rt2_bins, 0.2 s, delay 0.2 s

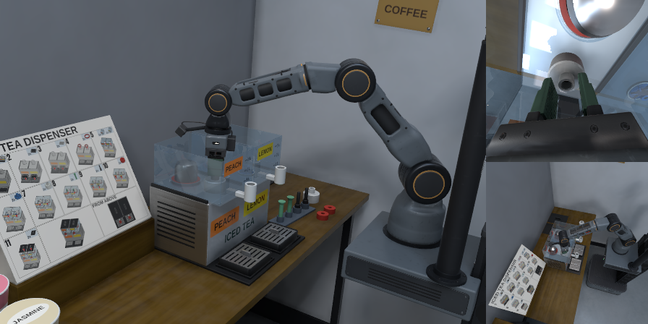R 545 241 254, 1 1 -100, 50 -87 0, 33. Base. Camera -188 1323 733, 49 -81 -33, -85 -53 6

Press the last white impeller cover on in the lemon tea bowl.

0 128 128 168 128 128 128 136 128 128 128
